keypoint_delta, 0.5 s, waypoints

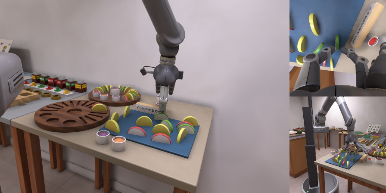R 94 253 721, 1 99 10, 14 -10 99, 16, tips 0 -20 176, 30 124 157, 0 19 178, -30 124 157. Base. Camera 333, 2 29 96, 100 -7 0

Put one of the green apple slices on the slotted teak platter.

R500528502502500504500501495t500505500i500500500m500496500r500500500 B500500500
